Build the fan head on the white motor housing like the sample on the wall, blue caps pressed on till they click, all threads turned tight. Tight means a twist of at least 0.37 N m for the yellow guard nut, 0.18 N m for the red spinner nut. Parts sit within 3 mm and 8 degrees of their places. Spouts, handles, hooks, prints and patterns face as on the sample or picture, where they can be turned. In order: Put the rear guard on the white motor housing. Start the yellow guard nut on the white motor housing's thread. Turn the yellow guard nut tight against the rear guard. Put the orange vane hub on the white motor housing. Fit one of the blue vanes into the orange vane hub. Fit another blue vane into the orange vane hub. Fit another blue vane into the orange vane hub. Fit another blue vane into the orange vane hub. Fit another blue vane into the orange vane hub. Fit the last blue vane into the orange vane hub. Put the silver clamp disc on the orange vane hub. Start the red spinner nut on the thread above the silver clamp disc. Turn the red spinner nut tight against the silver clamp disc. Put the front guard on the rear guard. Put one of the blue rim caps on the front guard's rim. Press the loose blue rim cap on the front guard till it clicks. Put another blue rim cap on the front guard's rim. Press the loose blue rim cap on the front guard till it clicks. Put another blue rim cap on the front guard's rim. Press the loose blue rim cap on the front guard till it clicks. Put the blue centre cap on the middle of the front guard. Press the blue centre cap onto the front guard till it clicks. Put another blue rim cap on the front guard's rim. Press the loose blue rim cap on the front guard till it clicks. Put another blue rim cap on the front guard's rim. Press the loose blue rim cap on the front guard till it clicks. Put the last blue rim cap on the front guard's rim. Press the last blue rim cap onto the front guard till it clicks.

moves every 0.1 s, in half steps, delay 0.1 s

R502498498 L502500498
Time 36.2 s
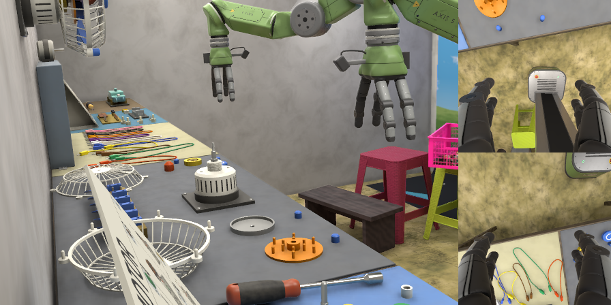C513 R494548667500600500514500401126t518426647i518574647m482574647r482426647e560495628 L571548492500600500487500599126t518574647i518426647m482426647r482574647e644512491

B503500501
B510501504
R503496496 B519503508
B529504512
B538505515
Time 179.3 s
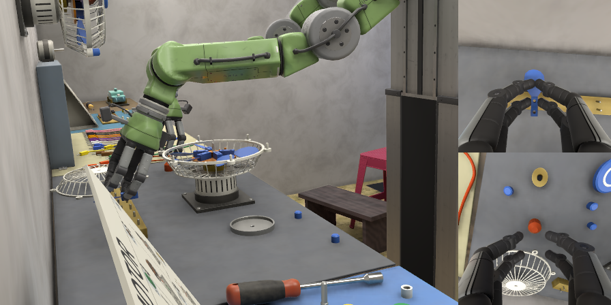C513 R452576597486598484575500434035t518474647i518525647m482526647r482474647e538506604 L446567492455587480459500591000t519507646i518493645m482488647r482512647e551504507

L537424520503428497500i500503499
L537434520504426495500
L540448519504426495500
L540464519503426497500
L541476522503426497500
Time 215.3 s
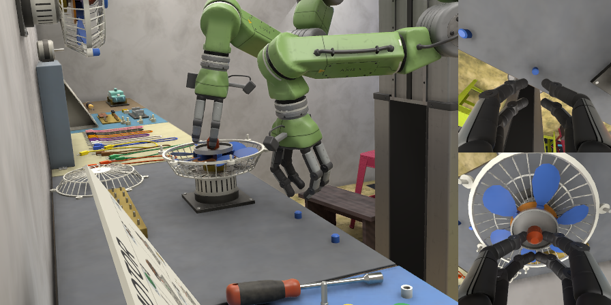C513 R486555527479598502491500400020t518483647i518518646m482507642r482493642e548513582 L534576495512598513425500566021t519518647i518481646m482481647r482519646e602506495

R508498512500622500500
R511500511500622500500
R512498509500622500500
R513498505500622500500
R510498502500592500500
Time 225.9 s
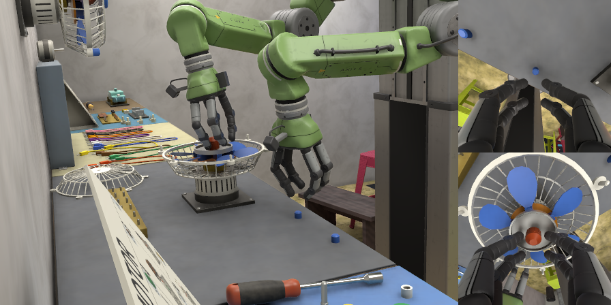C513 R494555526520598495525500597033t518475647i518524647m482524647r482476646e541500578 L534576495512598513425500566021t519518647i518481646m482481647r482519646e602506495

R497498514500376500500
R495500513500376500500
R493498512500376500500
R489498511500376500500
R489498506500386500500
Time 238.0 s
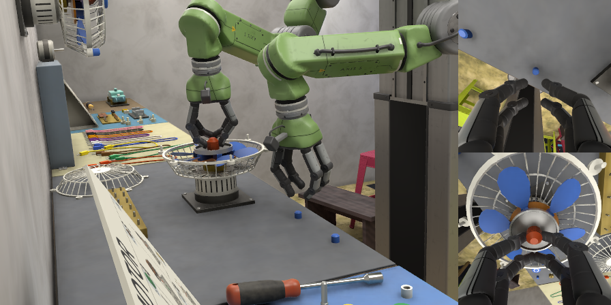C513 R490556531500598521400500501017t518483645i518517646m482504641r482495641e540511574 L534576495512598513425500566021t519518647i518481646m482481647r482519646e602505495

hold
R499496502499498502500t500526487i500463479m500475484r500524485
R499496502499494502500t500509497i500486495m500491496r500509496
R499496502500488500500t500499500i500500501m500500501r500500501
R497498501500478500500i500501500m500501500r500499500
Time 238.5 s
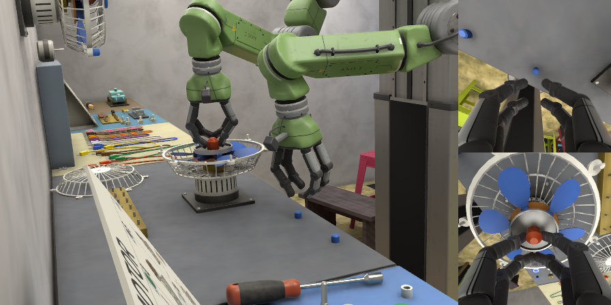C513 R490556531499598521400499499019t518482646i518517646m482505642r482494642e540511574 L534576495512598513425500566021t519518647i518481646m482481647r482519646e602505495

R494500500500444500500t500499499i500502499m500501499r500499499
R492500499500406500500t500499499i500502499m500501499r500499499
R491498496500386500500t500497500i500505500m500507501r500493501
R492498493500382500500t500495500i500505500m500512503r500489503e524500527
R493500491500384500500t500496501m500513504r500487504
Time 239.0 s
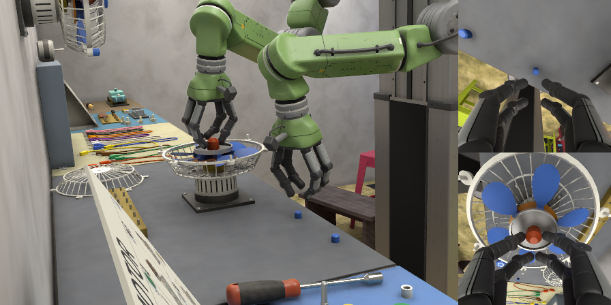C513 R487555530486598516423500436027t518478646i518521646m482510642r482490642e543513576 L534576495512598513425500566021t519518647i518481646m482481647r482519646e602505495

R495500490500384500500t500499500i500502500m500511503r500490503
R498500488500384500500m500507502r500493502
R501500487500392500500t500501500
R501498492500430500500
R501498498500472500500
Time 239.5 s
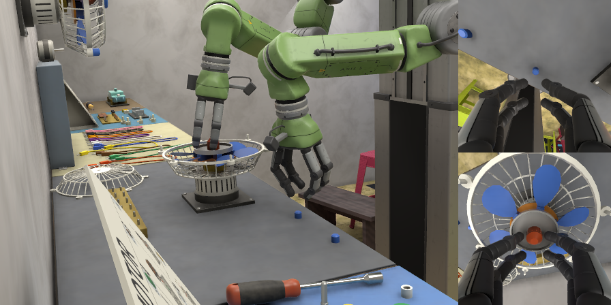C513 R486556526479598498510500401032t518476646i518524646m482523646r482477646e548513583 L534576495512598513425500566021t519518647i518481646m482481647r482519646e602505495

Rm500501500
hold
Rt500502500i500498500m500498500r500502500
R504500501500502500500t500507500i500492500m500492500r500507500
R504500501500504500500t500511500i500489500m500489500r500511500
R503498503500510500500t500503500i500498500m500498500r500501500
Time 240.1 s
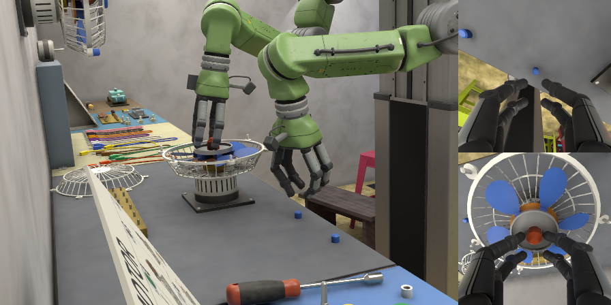C513 R486556526479598497515500401024t518480646i518520646m482520646r482480646e549513583 L534576495512598513425500566021t519518647i518481646m482481647r482519646e602505495

R501498503500518500500t500508496i500486494m500487494r500513495
R500500504500528500500t500521489i500468482m500472484r500528484
R500500504500534500500t500532481i500454469m500459471r500541471
R500498504500536500500i500456471m500469478r500531478
R500496504499534502500t501532482i500455471m500469479r500531479
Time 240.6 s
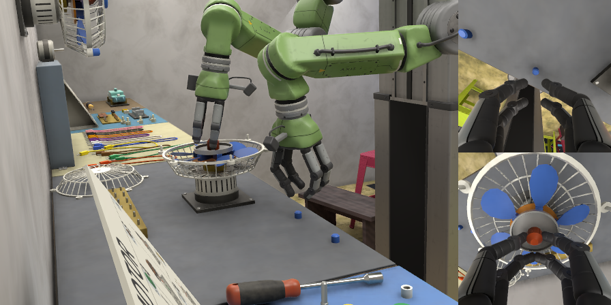C513 R486556527479598502494500400018t517483645i518517645m482504640r482495640e548513583 L534576495512598513425500566021t519518647i518481646m482481647r482519646e602505495

R500496504499522502500
hold
hold
R501496503500526500500
R502496507500550500500
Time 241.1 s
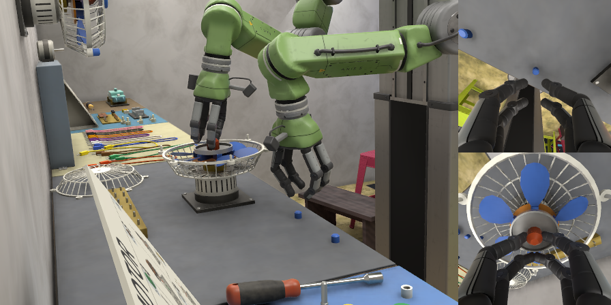C513 R486556527479598504480500402018t518483645i518517645m482504641r482495641e548513582 L534576495512598513425500566021t519518647i518481646m482481647r482519646e602505495

R503498508498562499500
R503498508498558499500
R502496505500538500500
R501496503500518500500
hold
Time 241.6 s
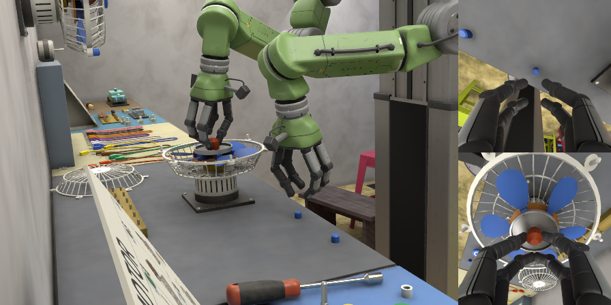C513 R487556529483598512442500419018t518483645i518517645m482504641r482495641e545513579 L534576495512598513425500566021t519518647i518481646m482481647r482519646e602505495

hold
R501496503500518500500
R502496505500536500500
R502496505500546500500
R502496505500544500500
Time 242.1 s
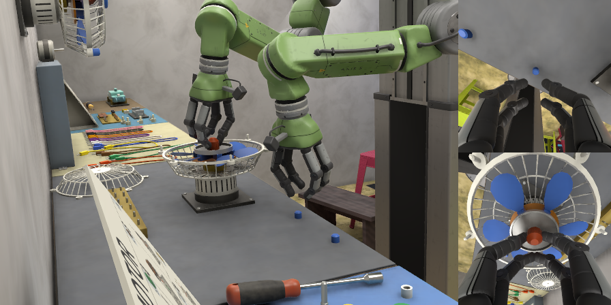C513 R487556529485598515430500428018t517483645i518517645m482504641r482495641e545513578 L534576495512598513425500566021t519518647i518481646m482481647r482519646e602505495

R502498505500530500500
hold
hold
hold
R500500504500500500500
hold
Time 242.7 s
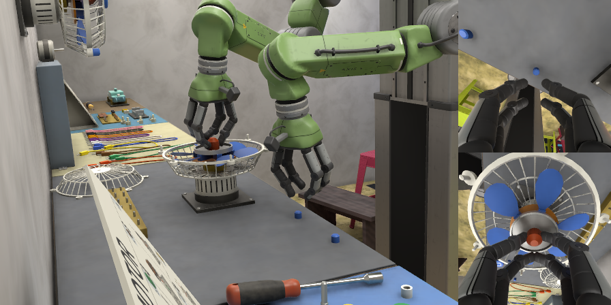C513 R488556529488598517419500441017t518483645i518516645m482504641r482495641e543512577 L534576495512598513425500566021t519518647i518481646m482481647r482519646e602505495

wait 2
Rt500528485i499461477m500473482r500527482
Rt500512495i500482493m500488494r500513494
Rt500499500i500500501m500501500r500499500
Ri500501500m500502500r500498500
R500500504t500499500i500501500m500503500r500497500
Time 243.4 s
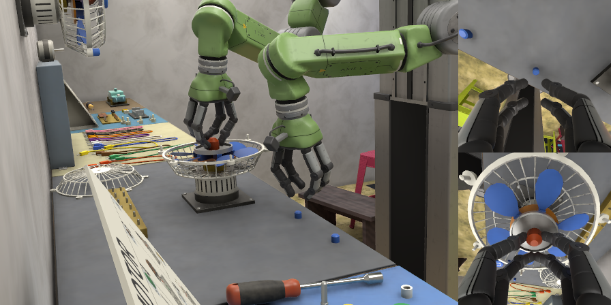C513 R488556529488598517419500441020t518481646i518518646m482506642r482493642e543512576 L534576495512598513425500566021t519518647i518481646m482481647r482519646e602505495

Rt500499500i500501500m500503500r500497500
Rt500496499i500503499m500505500r500495500
Rt501494500i500505500m500512503r500489503
Ri500506500m500513504r500488504
Rt500498501i500503501m500512504r500489504
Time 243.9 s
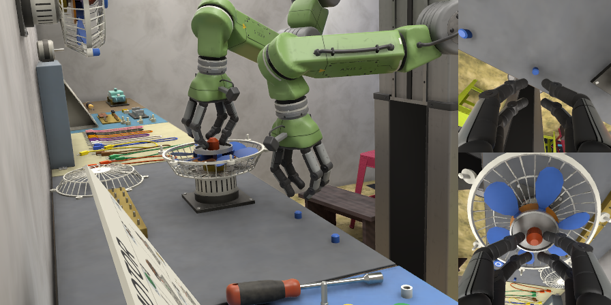C513 R488556530488598517419500441030t518476645i518522646m482514643r482485643e543512576 L534576495512598513425500566021t519518647i518481646m482481647r482519646e602505495

Rt500501501r500493502
Rt500501501
hold
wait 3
R502496501m500501501
R502490501
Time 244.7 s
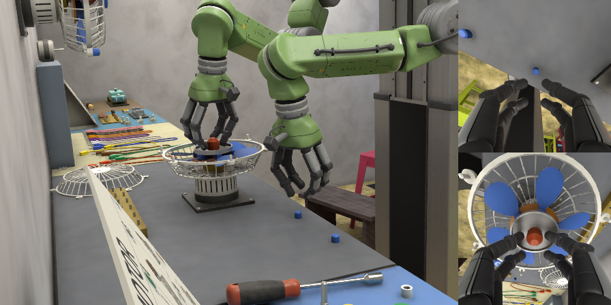C513 R488556530488598517419500441032t519476647i518524647m482523646r482476646e543512577 L534576495512598513425500566021t519518647i518481646m482481647r482519646e602505495

R502490501498502499500
hold
R501500503500500500500
hold
R501498503 L501494503
R501486503 L499476502
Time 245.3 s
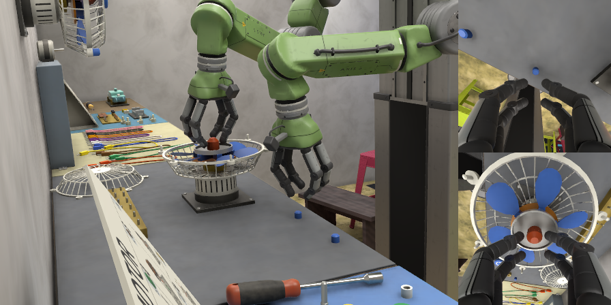C513 R488555530488598517419500441032t519476647i518524647m482524647r482476646e543512576 L534576495512598513425500566021t519518647i518481646m482481647r482519646e602505495

R499472502 L500458500
R499452502e497470497 L500442500
R499436502e497452497 L502438501
R502424501e497438497 L501448503e498494499
R502422501e497434497 L501466503e498502499
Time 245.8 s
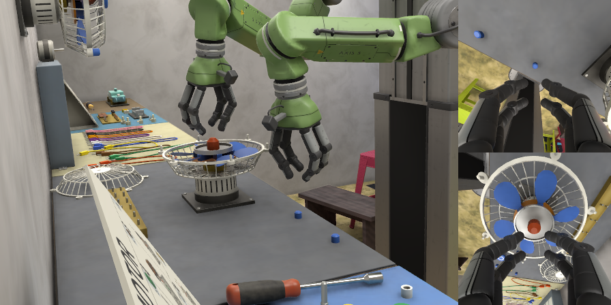C513 R487546530488598517419500441032t519476647i518524647m482524647r482476646e543506576 L533565495511598513425500566021t519518647i518481646m482481647r482519646e603502495

R502438501e499446497 L501484503
R500460500e498464499
R500482500
L500500500
hold
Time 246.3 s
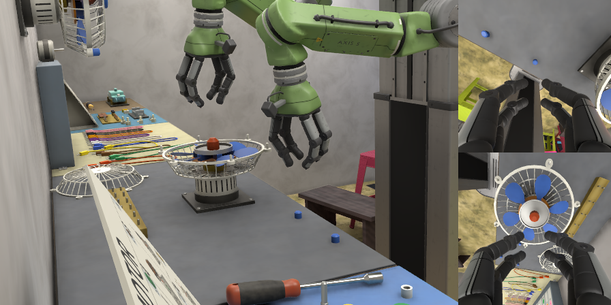C513 R488533530488598517419500441032t519476647i518524647m482524647r482476646e542495575 L533561495512598513425500566021t519518647i518481646m482481647r482519646e603502495

hold
hold
hold
R502500501
R502504501
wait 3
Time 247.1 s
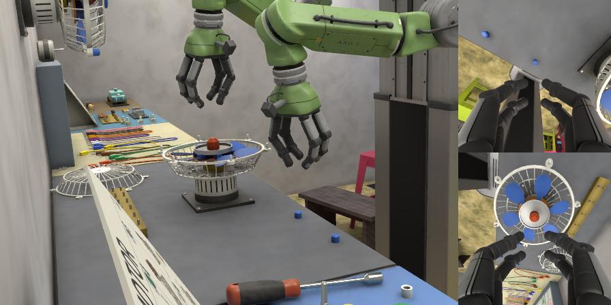C513 R488533530488598517419500441032t519476647i518524647m482524647r482476646e542495575 L533561495512598513425500566021t519518647i518481646m482481647r482519646e602502495

R501502503 L502502501
R501514503e500514500 L502514501e500514500
R502530501e500532500 L502530501e500530500
R502546501e500546500 L502546501e500544500
R500550500e500550500 L500550500e500548500
R500548500e500548500 L499548502e500548500
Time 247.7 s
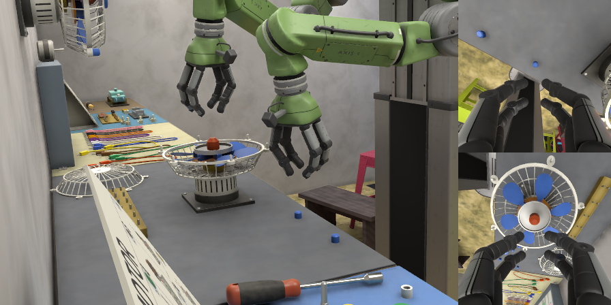C513 R488539530488598517419500441032t519476647i518524647m482524647r482476646e542501575 L533567495512598513425500566021t519518647i518481646m482481647r482519646e603507495

R502536501e500538500 L499536502e500544500
R502520501 L502518501
hold
R501498503
hold
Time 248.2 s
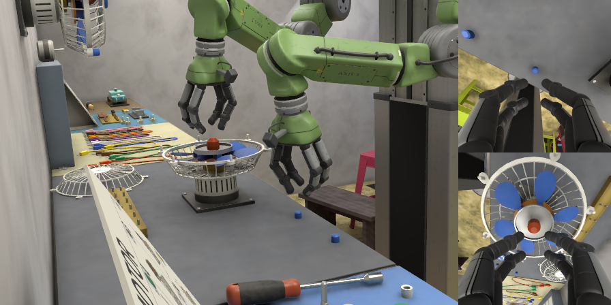C513 R487547530488598517419500441032t519476647i518524647m482524647r482476646e542509575 L533574495512598513425500566021t519518647i518481646m482481647r482519646e603515495

hold
R483496510498498499500t500499500i500501500m500501500r500498501
R463492524t500493500i500507500m500507500r500492501
R442494539497496497500t500487500i500513500m500512500r500487500
R427500549495494496500t500483500i500517500m500517500r500483500
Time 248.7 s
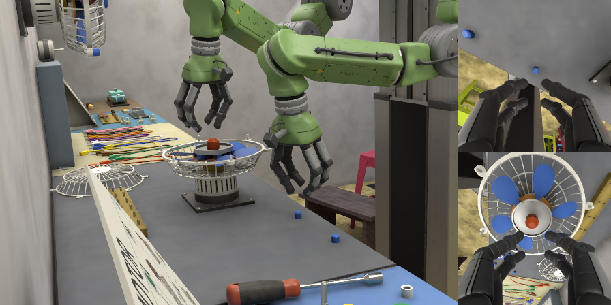C513 R484546532488598516420500441035t519474647i518525647m482526647r482474647e541509575 L533574495512598513425500566021t519518647i518481646m482481647r482519646e603515495

R413506558495492496500t500482500i500519500m500519500r500482500
R407510562495492496500t500482500i500519500m500519500r500481500
R405512561495492496500t500482500i500519500m500519500r500481500
R405512561493492495500t500482499i500519499m500519499r500481499
R407522562495492496500t500482499i500519499m500519499r500481499
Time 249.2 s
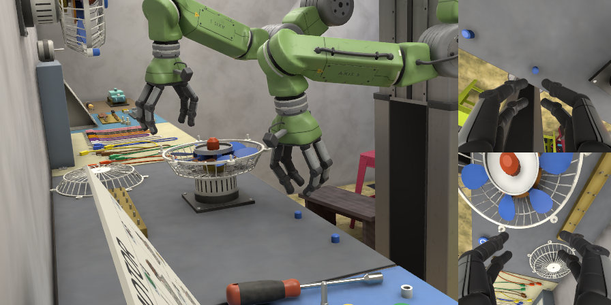C513 R462548546492599511424501436088t519447647i518552647m482551647r482449647e531509575 L533574495512598513425500566021t519518647i518481646m482481647r482519646e603515495

R410532559495492496500t500484499i500517499m500517499r500483499
R413544556494492498500t500491500i500511500
R414552554494492498500t500495500r500495500
R416556555494492498500
R417554553494492498500
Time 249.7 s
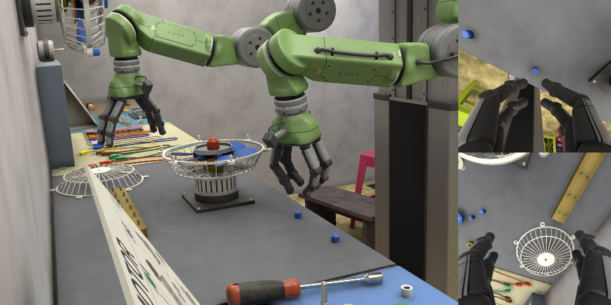C513 R439557561497600506428502430126t519426646i518574646m482574646r482426646e514510576 L533574495512598513425500566021t519518647i518481646m482481647r482519646e603515495

R419554552494492500500
R423552549496494500500t500501500
R436542542496496500500
R454530529497496501500
R474518516497496501500
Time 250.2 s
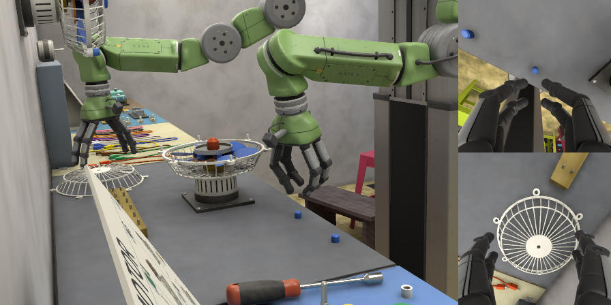C513 R418571573500600501432501426126t519426646i518574647m482574646r482426646e495505581 L533574495512598513425500566021t519518647i518481646m482481647r482519646e603515495

R489508506
hold
hold
hold
Re494482500
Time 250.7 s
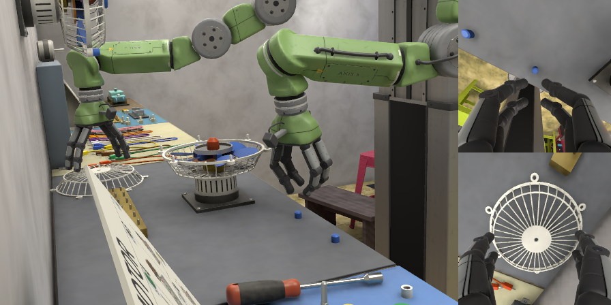C513 R415573576500600500434500425126t519426646i518574647m482574646r482426646e491503582 L533574495512598513425500566021t519518647i518481646m482481647r482519646e603515495

hold
hold
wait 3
R502496501
R503492499
hold
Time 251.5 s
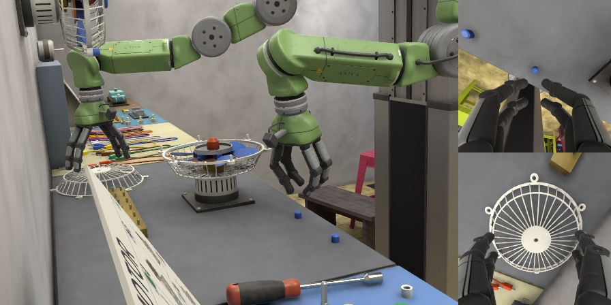C513 R414573576500600500434500425126t519426646i518574647m482574646r482426646e491502582 L533574495512598513425500566021t519518647i518481646m482481647r482519646e603515495

hold
hold
Rt500499500i500501500m500501500r500499500
Rt500493497i500507497m500507497r500493497
Rt500483490i500517491m500517491r500483491
Rt500477484i500524485m500524485r500476485
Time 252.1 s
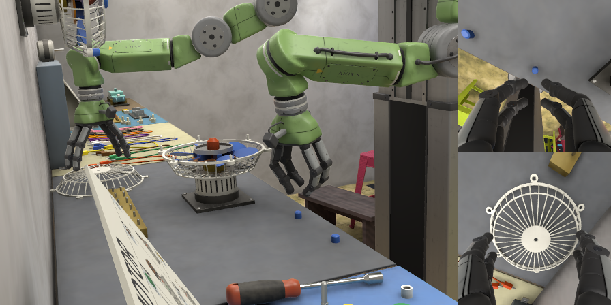C513 R415573576500600500434500425126t519423645i518578645m482578645r482423645e492502582 L533574495512598513425500566021t519518647i518481646m482481647r482519646e603515495

Rt500479484i500522485m500522485r500478485
Rt500488489i500514489m500514489r500486489
hold
hold
hold
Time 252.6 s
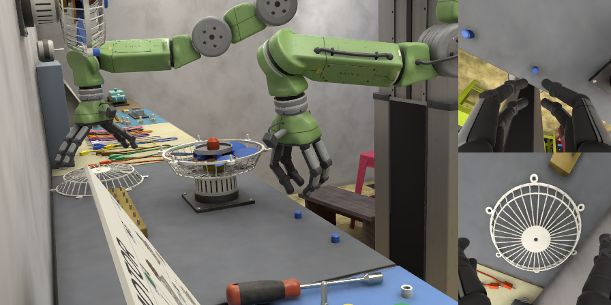C513 R415573575500600500434500425126t519399627i518602629m482602629r482399629e492502582 L533574495512598513425500566021t519518647i518481646m482481647r482519646e603515495

R503516499
R501534498
R499544497e484494496
R498540499500500500500
R500534500
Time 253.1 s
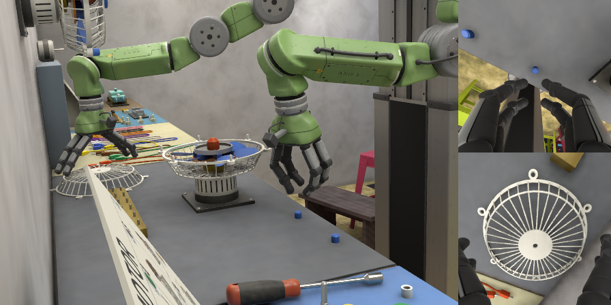C513 R414580575500600500434500425126t519400627i518602629m482602629r482398629e490502581 L533574495512598513425500566021t519518647i518481646m482481647r482519646e603515495

R503526499
R504514500
hold
R502498501
hold
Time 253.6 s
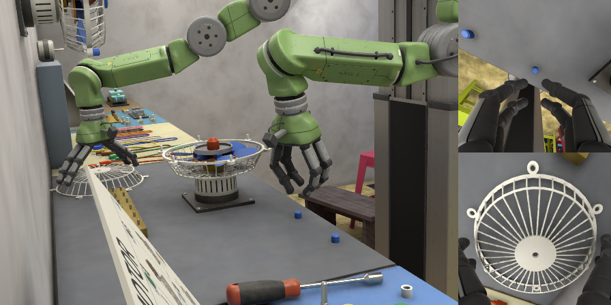C513 R414585575500600500434500425126t519400627i518602629m482602629r482398629e489502581 L533574495512598513425500566021t519518647i518481646m482481647r482519646e603515495

hold
Rt500503503i500497502m500497502r500503502
Rt500509508i500490506m500490506r500510506
Rt500512511i500487508m500487509r500513509
Rt500512509i500488507m500487508r500513508
Rt500502501i500501500m500499500r500501500
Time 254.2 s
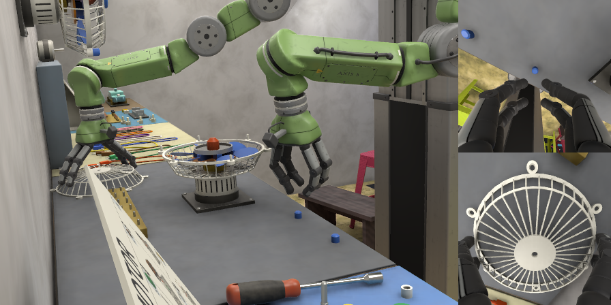C513 R414585575500600500434500425126t519406634i518595633m482595633r482406634e489502581 L533574495512598513425500566021t519518647i518481646m482481647r482519646e603515495

Rt500504502i500496503m500495503r500504502
R503500499500500500500t500508504i500489507m500489507r500510506
Rt500511506i500483509m500484509r500514508
hold
Rt500510505i500486507
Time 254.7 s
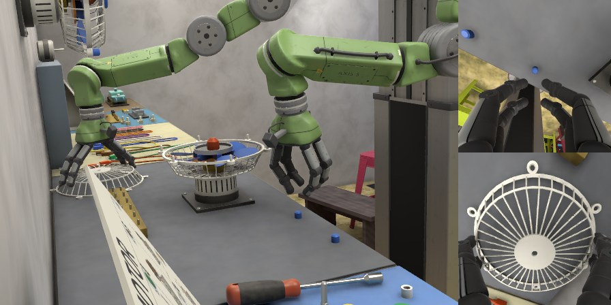C513 R414584575500600500434500425126t518408635i518593635m482593634r482407635e488502581 L533574495512598513425500566021t519518647i518481646m482481647r482519646e603515495

hold
hold
R504484501
R504462500
R510434495500498500500
R520416488500496500500
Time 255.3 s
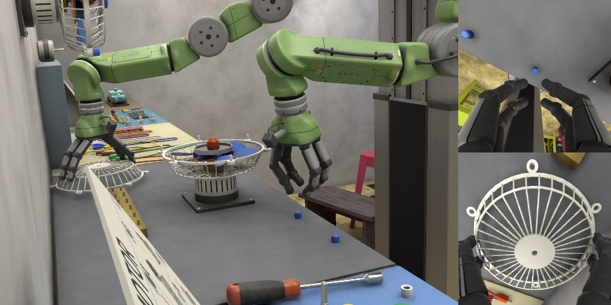C513 R414580575500600500434500425126t518408635i518593635m482593635r482408635e490502581 L533574495512598513425500566021t519518647i518481646m482481647r482519646e603515495

R537410478500492500500
R551412469501490498500
R560414461501490498500
R561416460501488498500
R566426459501488498500
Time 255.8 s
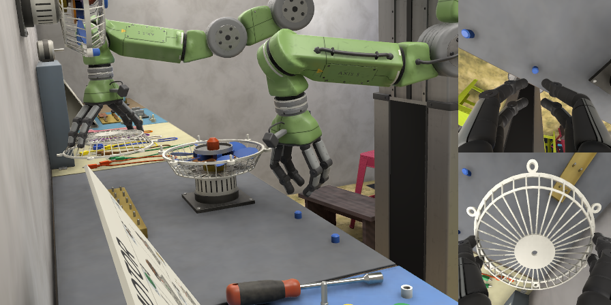C513 R425558568499600500440499420126t519408635i518593635m482593635r482408635e500503580 L533574495512598513425500566021t519518647i518481646m482481647r482519646e603515495

R569442456501486498500
R580462450501484498500
R588480446499482497500
R593490444499482497500
R594494442501482498500m500487507
